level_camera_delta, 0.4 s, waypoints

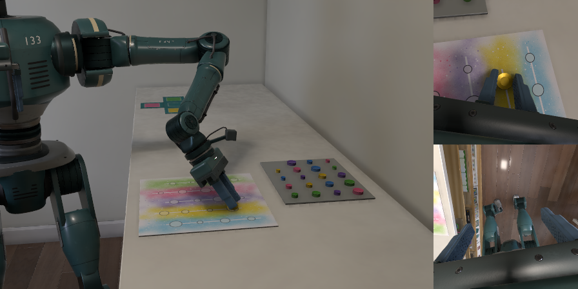R -446 229 880, 0 100 0, -90 0 -44, 110. L 37 485 1004, 56 81 -16, -26 -1 -97, 25. Base. Camera 510, 0 33 95, 100 0 0

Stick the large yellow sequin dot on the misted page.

R500500500 L500506500501499500515
